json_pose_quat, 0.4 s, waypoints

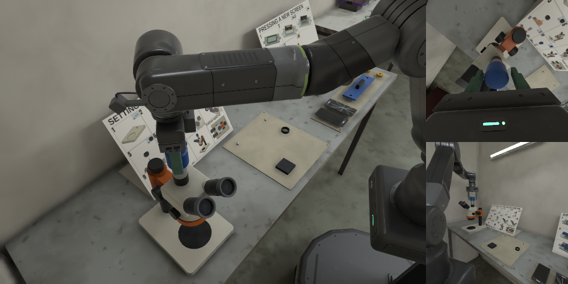R 659 229 1115, 0 0 -100, 44 -90 0, 62. Base. Camera 443 575 1564, 25 -65 -72, -94 -33 -3
{"arm": {"position": [0.659, 0.229, 1.115], "rotation": [0.001, 0.975, 0.224, -0.002], "gripper": 0.062}, "base": [0.000, 0.000, 0.000]}

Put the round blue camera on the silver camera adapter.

{"arm": {"position": [0.659, 0.229, 1.128], "rotation": [0.003, 0.975, 0.224, -0.001]}}
